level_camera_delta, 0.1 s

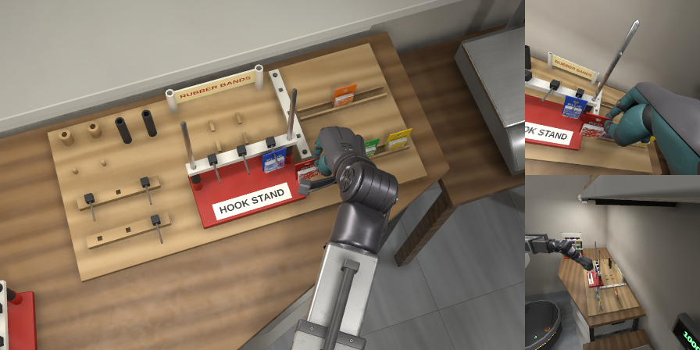R 113 1135 473, -18 98 6, -2 -6 100, 0, tips 17 46 120, 21 59 122, 6 38 87, -9 31 78, -18 32 70. Camera 1324, 1 93 37, 100 -1 0

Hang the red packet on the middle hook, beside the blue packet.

R464510466501500501500t500508497i500498499m500498499r500500499l500500500
